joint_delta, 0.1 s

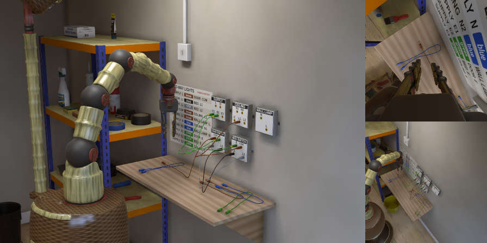R joints -5 25 19 71 0 63 -37, 715 65 187, 3 1 -100, 68 -74 1, 30. Torso joints 199. Base. Camera -1266 -1382 854, 80 55 -24, 57 -82 0

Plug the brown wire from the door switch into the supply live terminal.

R477538515488504457421500
